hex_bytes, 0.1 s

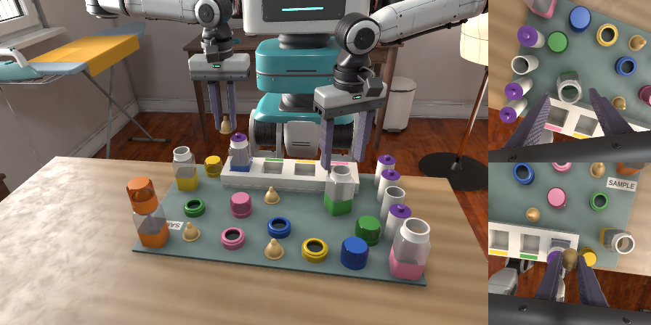R -72 372 729, -1 100 0, -98 -1 20, 25. L 183 407 597, 0 100 0, -96 0 -28, 69. Base. Camera 558, -4 56 83, 100 7 0

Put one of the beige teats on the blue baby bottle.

7BA7A782F800800800D0980080080080080080076A800800800
